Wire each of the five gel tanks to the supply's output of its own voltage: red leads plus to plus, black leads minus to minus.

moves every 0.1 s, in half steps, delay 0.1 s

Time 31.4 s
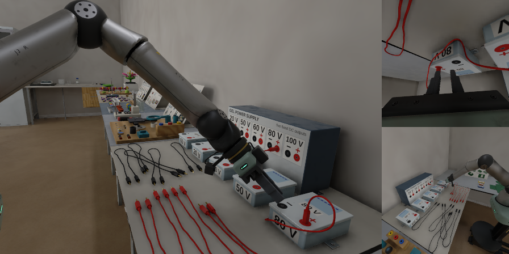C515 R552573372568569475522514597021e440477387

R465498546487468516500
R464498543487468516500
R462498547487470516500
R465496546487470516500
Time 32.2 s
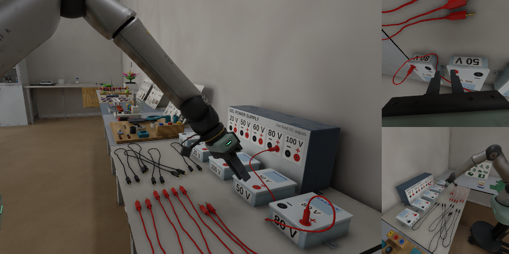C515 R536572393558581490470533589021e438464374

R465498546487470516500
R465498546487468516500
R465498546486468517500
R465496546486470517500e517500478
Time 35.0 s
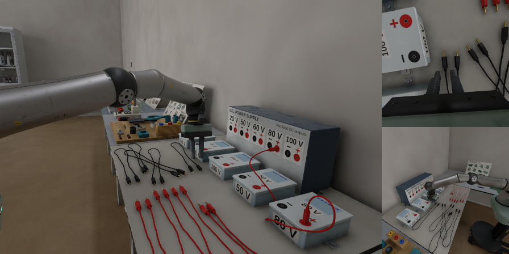C515 R508586457506598481405500469021e453514396

R503510488
R506516480498498499500
R508522477
R508526481
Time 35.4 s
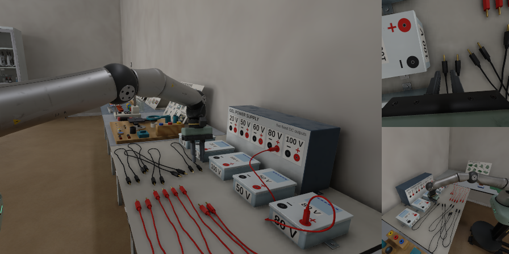C515 R510589453507598480405500468021e455511393

R505526489
R501518496
R501510498
hold
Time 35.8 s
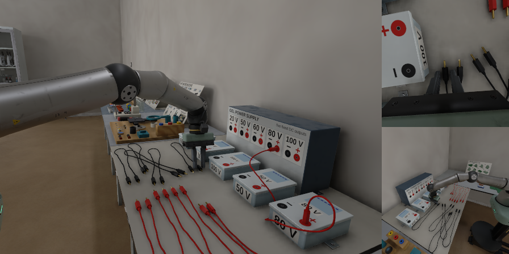C515 R510593452507598480405500468021e456512392

R499502502
R499500502500500500478
hold
hold
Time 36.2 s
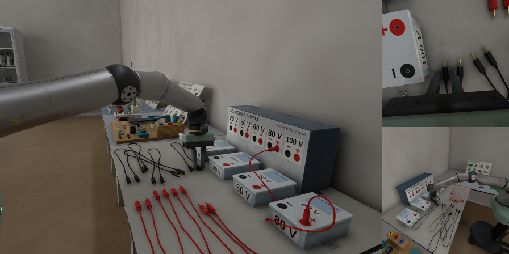C515 R510594452507598480405500468012e456512392

hold
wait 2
R499494497
R501490491
R501488477
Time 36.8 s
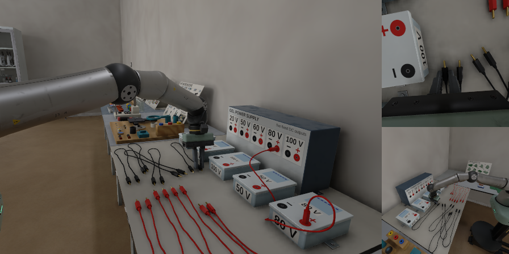C515 R510593451507598480405500468012e456511391

R502488461
R505492446
R505500441502502501500
R505508453e517470461
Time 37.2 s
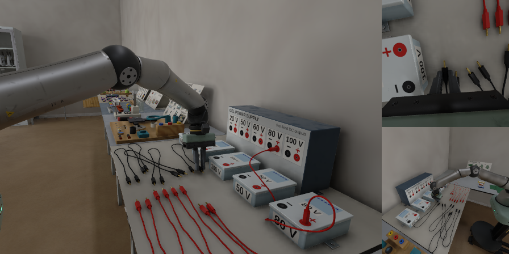C515 R511591440507598480405500468012e459499383

R502510468
R503510485
R501508496500500500510
R500506500500500500504
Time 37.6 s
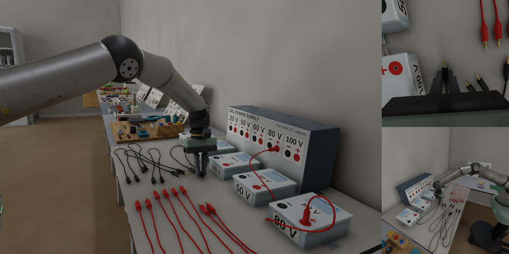C515 R511593436507598481405500469023e461498380

R500502500498500499500
R500500500492500497500
R500500500484500495500
R500498500477500492500
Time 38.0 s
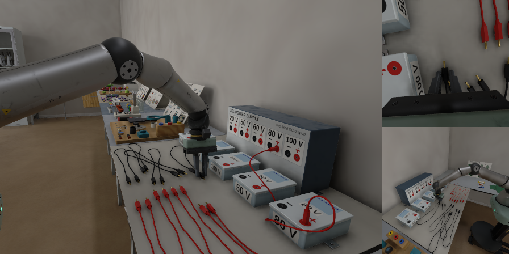C515 R512594436509596475405500469016e459500383

R500496500469500489500
R500498500464500488500
R501498498464500488500
R501498498472500491500
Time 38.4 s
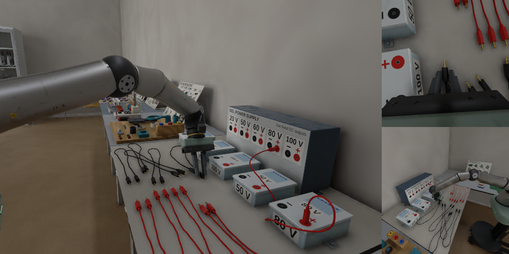C515 R512593436516586452405500469016e454511394

R498498499480500494500
hold
hold
hold
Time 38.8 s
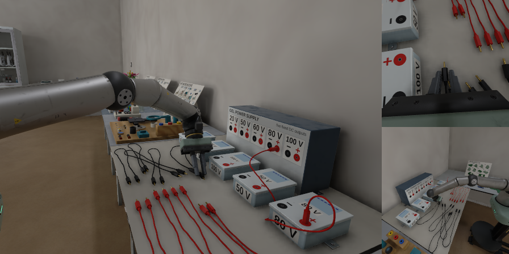C515 R512593435518581444405500469016e451517398

hold
R502500501498500499500
R502500501498500499483
hold
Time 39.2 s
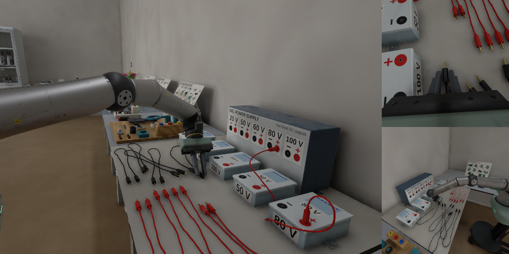C515 R512593436519581444405500469013e451518398

hold
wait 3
R500492500
R500482500500498500500
R499468502503494499500
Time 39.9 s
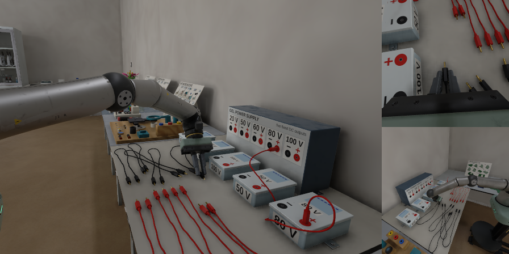C515 R512591436519581444405500469012e451516398

R497454505506488499500
R494442508508480496500
R495436511511472495500
R494432513513468494500
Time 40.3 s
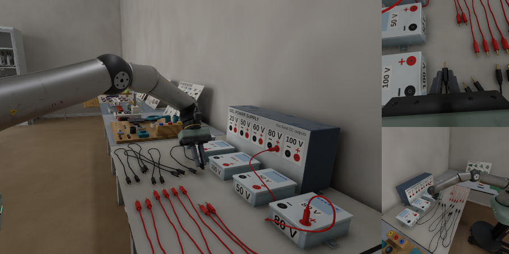C515 R511581437527582450410504457012e449498394

R493432514513466494500
R492432516513466494500e481416456
R492432516513466494500e482422452
R491432513513466494500
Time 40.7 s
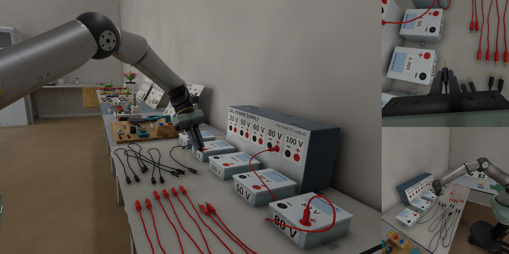C515 R509566440542585468424513436012e444479384

R491434518513466494500
R500440519513466494500
R510450521513466494500
R526466527513466494500
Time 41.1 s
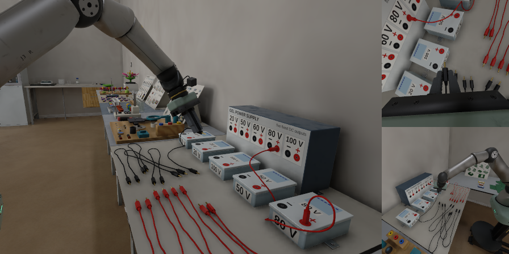C515 R509552444551585489444524420012e440467375

R541480532515464496500
R552490534516464494500
R558494536514466493500
R559498537514466493500
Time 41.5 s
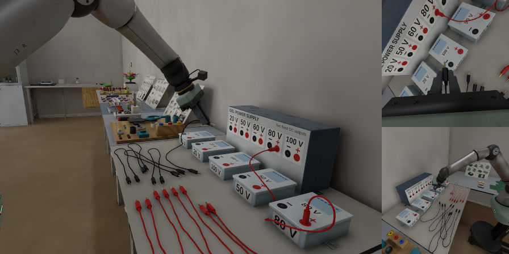C515 R518547451555583513469535412012e445467370

R559500537514466493500
R554506538516464494500
R546516543515464496500
R541528544513466494500
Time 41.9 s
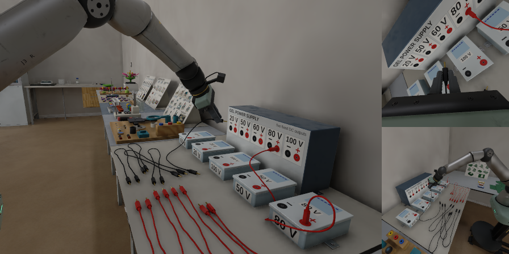C515 R530548460552578536495545411012e455475366

R534538546514466493500
R530544546516466494500
R529544543513466494500
R530542539511472495500
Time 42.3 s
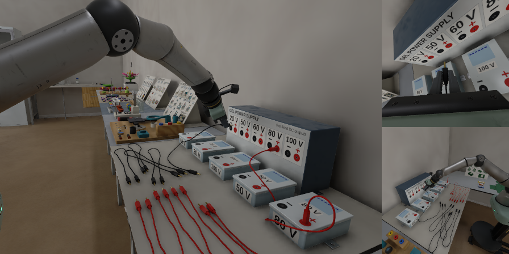C515 R537556470543571556520553418012e467492363

R531538533509480497500
R529532524508486498500
R528526516
R519516510
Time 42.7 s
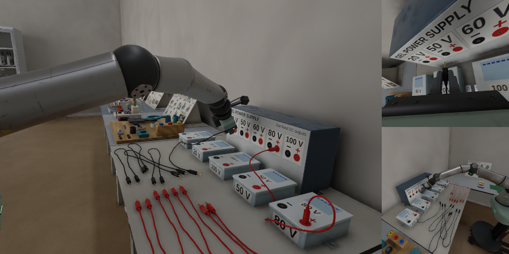C515 R544564476536566566532557425012e473508365

R510510507
hold
hold
hold
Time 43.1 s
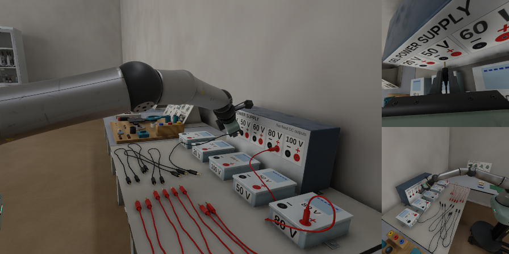C515 R546566477536566566532557425012e473511366

hold
R504500505501498498500
R509500508501496498500
R510502507
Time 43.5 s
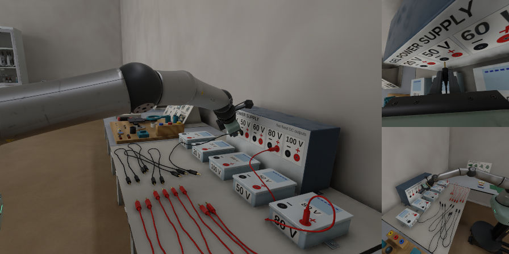C515 R547566478536566567534557425012e473513367

R511500505
R511500502
R508502503
R505500503
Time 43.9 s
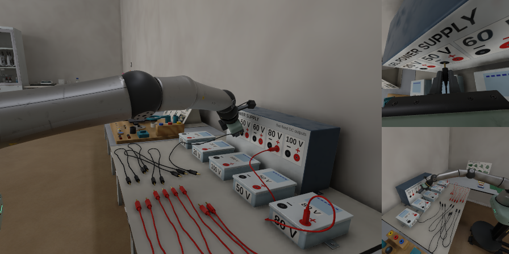C515 R549566479535565567534558426012e473516369

hold
hold
R508500503
R513500506
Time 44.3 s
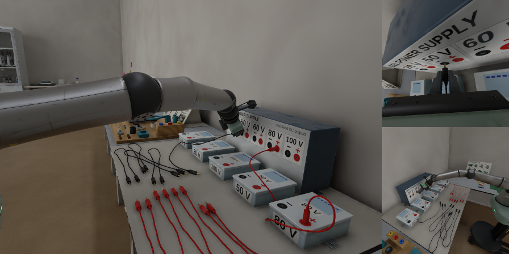C515 R549566479535566567534557425012e472517370

R517500507
R517498504
R521498504499502497500
R524498504
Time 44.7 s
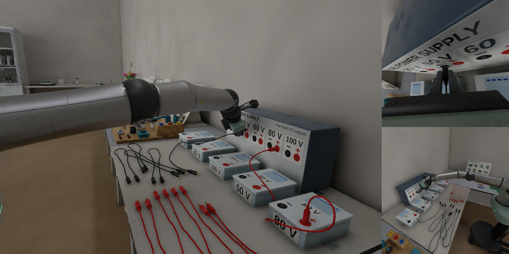C515 R552566480535567566534557425012e470521375

hold
hold
R507498500
R498500499
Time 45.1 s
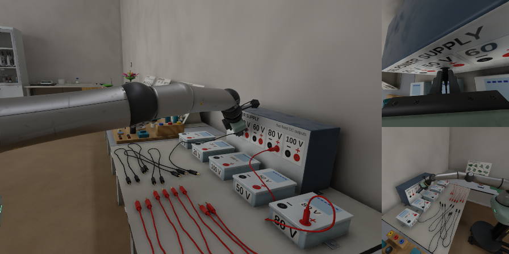C515 R552566480535567566534557425012e470521375

R497500498
R498500499501500498500
hold
hold
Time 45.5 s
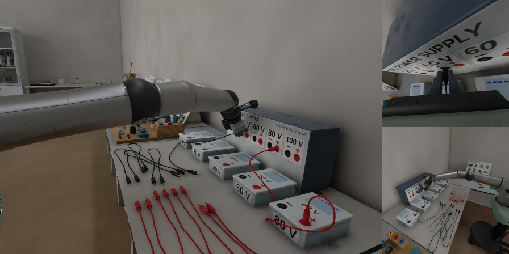C515 R552566480536565567534557425012e471519373

R498500499499500502510
R498500499499500502506
R498500499500500500500
hold
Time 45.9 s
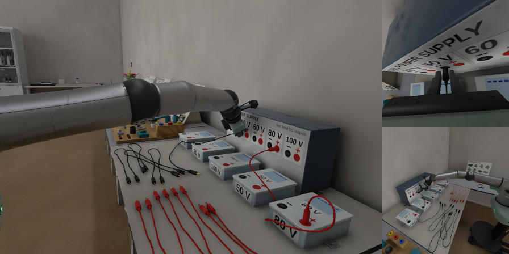C515 R551566480536566566534557425018e471519373

R499498497
R496494495
R493488488
R482476481498504499500
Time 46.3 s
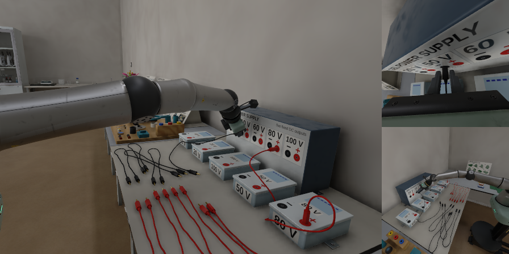C515 R551564479536566566534557425018e472517371

R469468470496508499500
R454462465488514499500e483398467
R442462461484522499500
R430460461481528500500
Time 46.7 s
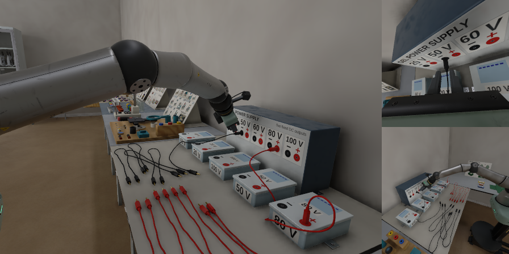C515 R541557472544569557526551418018e468494364

R425462458479532498500
R423472456478532497500
R421482457478532497500
R421496457477534499500
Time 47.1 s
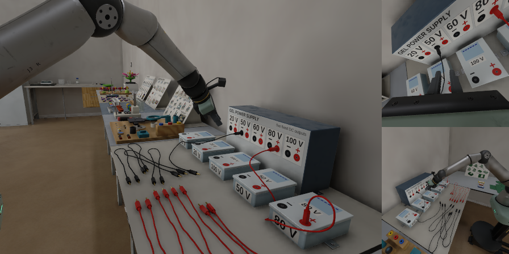C515 R524550462556575534506538408018e450472369

R419506459477534499500
R429524463478532497500
R441540466478532497500
R457562471478534497500e487528549
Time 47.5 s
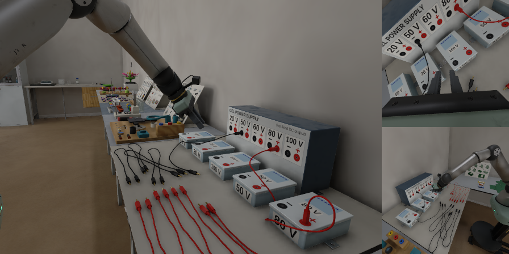C515 R509555453562578507482523404018e438467377

R466578475478534497500
R471588478477532499500
R474586478478532497500
R477580480481530497500
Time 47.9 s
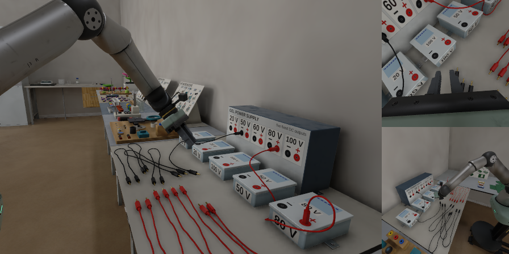C515 R503573447562575478459508409018e438479390

R481568482484524499500
R486546486488516499500
R491528492494510498500
hold
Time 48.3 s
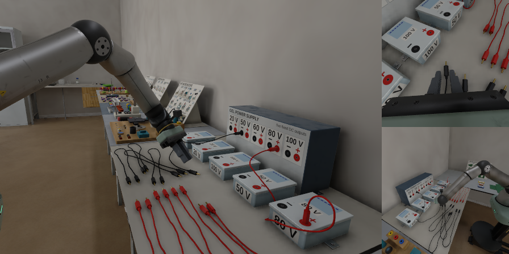C515 R499584444559572463447501415018e438489397

R500504500
hold
R500500500499500502500
hold
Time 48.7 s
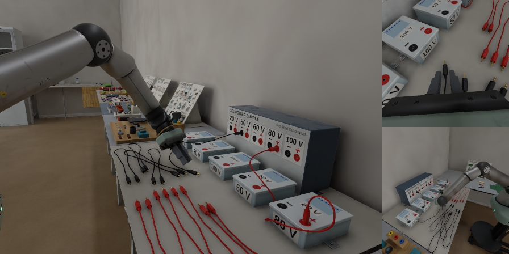C515 R499585444559572463446500416018e439490397

hold
R507504497500502500500
R512510493
R518518491
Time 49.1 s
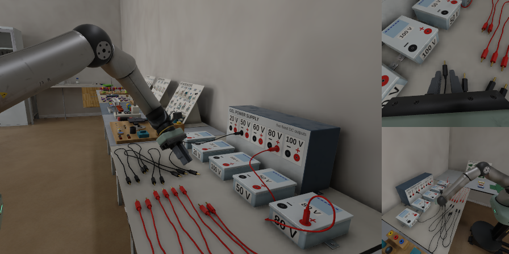C515 R501586443558572462445500416018e439491397

R522524488498502499500
R519526489
R512524493501502498500
R506516499
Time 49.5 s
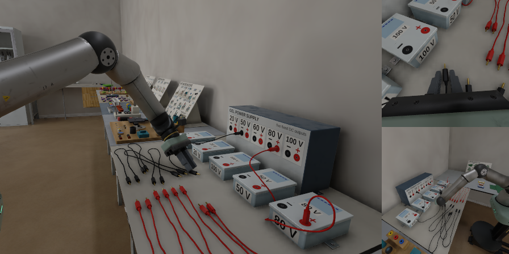C515 R505591441558572461444500417018e441495398

R502510501500500500500
R500506500
hold
R500500500500500500481
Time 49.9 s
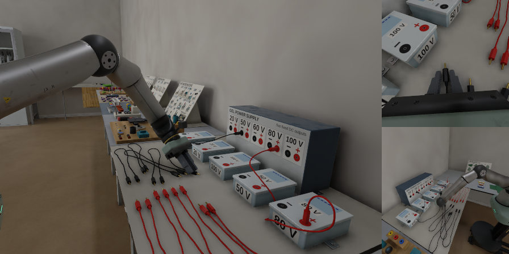C515 R505592441558572461444500417018e442496398

hold
hold
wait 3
R498492499
R499484497502500501500
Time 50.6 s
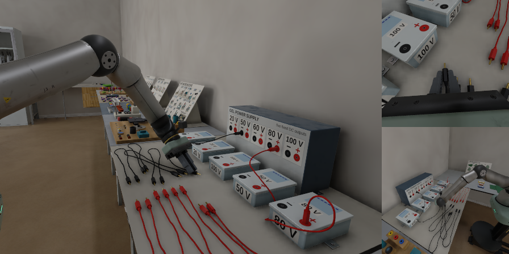C515 R505592441558572461444500417012e441495398

R503474495507504504500
R508468491513508506500
R510464485519510508500
R512466479524514511500
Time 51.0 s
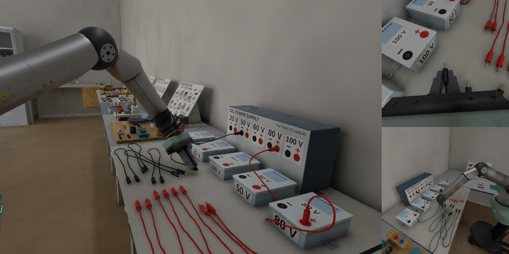C515 R506586440554576464441504419012e443488393

R515468477529516514500e530458441
R515470477531518515500
R515470477531518515500
R515470477531518515500
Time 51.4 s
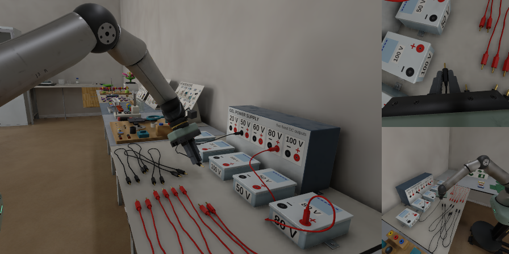C515 R509579435542588476430514430012e449479379

R517470475531518515500
R518470476532518514500
R519474479532518514500
R522476478531518515500
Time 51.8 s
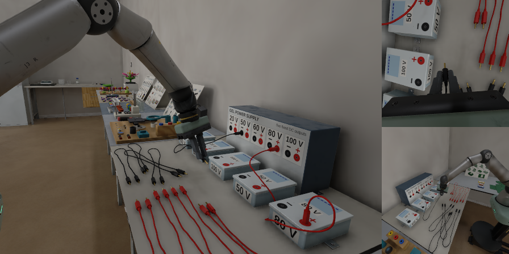C515 R513573429530595493420521444012e452472366

R526482479531516515500
R530490477532516514500
R532496478532518514500
R536498478531518515500
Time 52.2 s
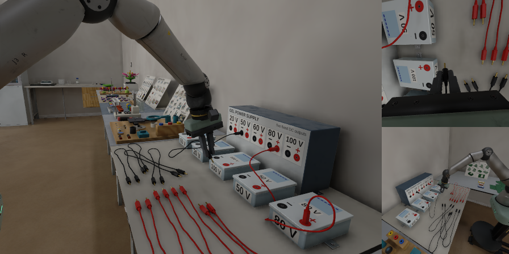C515 R519569424520597513411523461012e458471352

R536498478531518515500
R536498478532518514500
R536498478532518514500
R536498478532518514500
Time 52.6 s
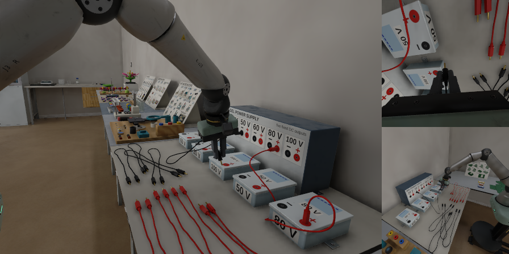C515 R526569420512593533404520480012e465476338

R536498478533516515500
R535498480533516515500
R536498478531518515500
R533498479529518514500
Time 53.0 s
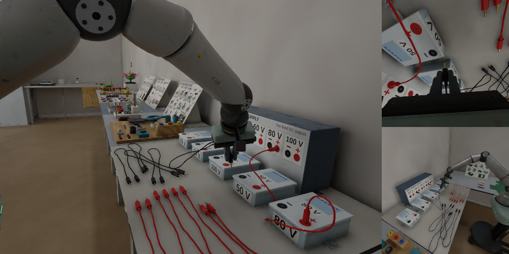C515 R534568415508584554401512497012e471484324

R531502482528516512500
R530508487525514509500
R522514493519510508500
R512520501511506505500
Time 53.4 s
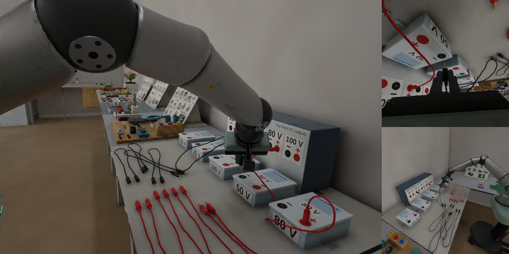C515 R541569411508572568401502510012e475494314

R507518504
R501512506502500501500
R501506503
R500502500
